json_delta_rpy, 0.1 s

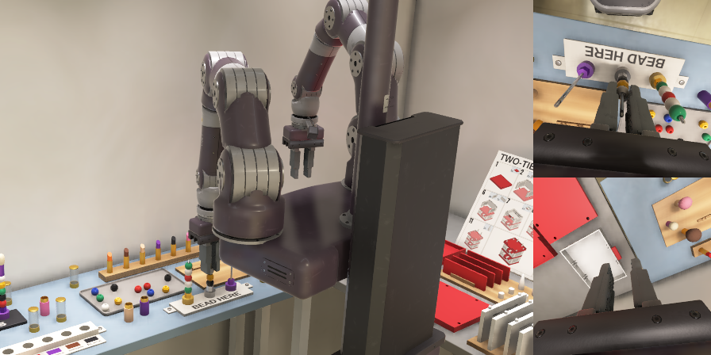R 386 -338 240, -1 0 -100, 41 91 0, 26. L 364 -6 84, 0 0 -100, 15 99 0, 16. Base. Camera -882 1168 902, 64 -69 -33, -72 -69 5

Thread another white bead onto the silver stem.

{"left": {"grip": 0.11}}
